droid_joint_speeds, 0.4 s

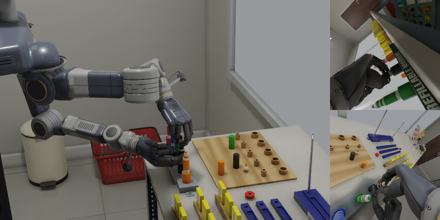R joints 45 96 -103 103 66 -102 133, 463 -286 126, 0 0 -100, 26 -97 0, 12, tips 15 34 125, 24 60 125, 6 60 125, -10 42 56, -22 42 51. L joints -54 21 -2 69 57 -3 -144, 458 -286 72, 94 -35 -6, 35 94 0, 12, tips 15 -32 124, 24 -59 126, 7 -60 126, -10 -43 56, -22 -41 51. Torso joints 599. Base. Camera -191 -1640 905, 37 83 -41, 91 -42 -4

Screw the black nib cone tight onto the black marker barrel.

[0.76, 0.09, -0.06, 0.57, -0.56, 1.21, -1.58, 0.80, 0.000, -0.005, -0.002, 0.000, 0.007, 0.000, 0.000, 0.008, 0.000, 0.000, -0.002, 0.010, -0.002, -0.003, 0.009, 0.05, 0.00, -0.07, -0.01, 0.03, 0.02, -0.01, 1.00, 0.000, 0.000, 0.000, 0.000, 0.000, 0.000, 0.000, 0.000, 0.000, 0.000, 0.000, 0.000, 0.000, 0.000, 0.000, 0.003, 0.000, 0.000, 0.000]
